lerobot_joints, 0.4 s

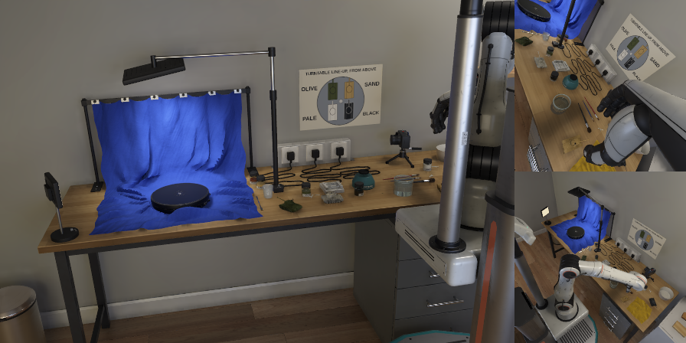R joints 37 4 114 25 66 -109, 517 -180 247, 0 0 -100, 85 52 0, 80, tips 21 16 177, 30 118 178, 6 117 178, -18 117 173, -39 133 153. Torso joints 434. Base. Camera -1066 799 757, 93 -15 -35, -17 -98 -4
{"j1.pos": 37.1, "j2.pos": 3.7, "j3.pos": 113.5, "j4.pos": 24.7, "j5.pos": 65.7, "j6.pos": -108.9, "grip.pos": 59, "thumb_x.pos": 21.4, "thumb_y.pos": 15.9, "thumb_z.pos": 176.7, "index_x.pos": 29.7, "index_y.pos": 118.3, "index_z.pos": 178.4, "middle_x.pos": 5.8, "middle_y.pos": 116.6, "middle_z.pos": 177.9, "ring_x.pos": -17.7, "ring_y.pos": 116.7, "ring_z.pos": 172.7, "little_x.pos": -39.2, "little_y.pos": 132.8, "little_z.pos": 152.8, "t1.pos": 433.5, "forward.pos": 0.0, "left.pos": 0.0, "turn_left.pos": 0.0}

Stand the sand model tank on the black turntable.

{"j1.pos": 37.2, "j2.pos": 14.8, "j3.pos": 107.0, "j4.pos": 22.0, "j5.pos": 73.7, "j6.pos": -127.6, "grip.pos": 52, "thumb_x.pos": 21.4, "thumb_y.pos": 18.4, "thumb_z.pos": 176.7, "index_x.pos": 29.7, "index_y.pos": 111.6, "index_z.pos": 178.4, "middle_x.pos": 5.8, "middle_y.pos": 110.2, "middle_z.pos": 178.0, "ring_x.pos": -17.7, "ring_y.pos": 111.7, "ring_z.pos": 172.7, "little_x.pos": -38.7, "little_y.pos": 113.8, "little_z.pos": 155.1, "t1.pos": 433.5, "forward.pos": 0.1, "left.pos": 0.0, "turn_left.pos": 0.0}
